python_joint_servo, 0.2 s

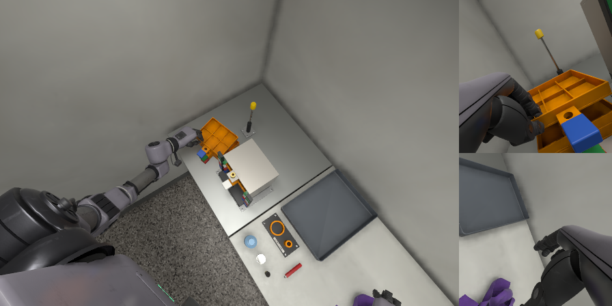R joints -36 30 126 -6 -59 14, 300 -425 260, -4 -39 -92, 100 6 -7, 96, tips 15 -12 123, 26 105 124, 5 106 125, -16 106 122, -40 102 103. L joints -10 21 59 -39 22 61, 430 399 107, 41 -15 -90, -91 3 -42, 0, tips 15 -42 124, 21 -55 126, 5 -54 125, -12 -42 56, -28 -40 51. Torso joints 707. Base. Head 39 69. Camera 203 35 994, 28 23 -93, 63 -78 0
right.servo_j([-0.623, 0.521, 2.191, -0.104, -1.033, 0.243])
right.gripper.move(0.096)
right.move_thumb(0.015, -0.012, 0.123)
right.move_index(0.026, 0.105, 0.124)
right.move_middle(0.005, 0.106, 0.125)
right.move_ring(-0.016, 0.106, 0.122)
right.move_little(-0.040, 0.102, 0.103)
left.servo_j([-0.174, 0.363, 1.021, -0.682, 0.380, 1.067])
left.gripper.move(0.000)
left.move_thumb(0.015, -0.042, 0.124)
left.move_index(0.021, -0.055, 0.126)
left.move_middle(0.005, -0.054, 0.125)
left.move_ring(-0.012, -0.042, 0.056)
left.move_little(-0.028, -0.040, 0.051)
torso.move(0.707)
base.move(0.000, 0.000, 0.000)
head.move(0.683, 1.200)

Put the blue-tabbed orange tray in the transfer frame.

right.servo_j([-0.623, 0.519, 2.191, -0.105, -1.033, 0.242])
left.servo_j([-0.244, 0.412, 1.046, -0.602, 0.438, 1.029])
left.move_thumb(0.019, -0.068, 0.111)
left.move_index(0.020, -0.039, 0.119)
left.move_middle(0.005, -0.041, 0.118)
left.move_little(-0.027, -0.040, 0.051)
head.move(0.680, 1.200)
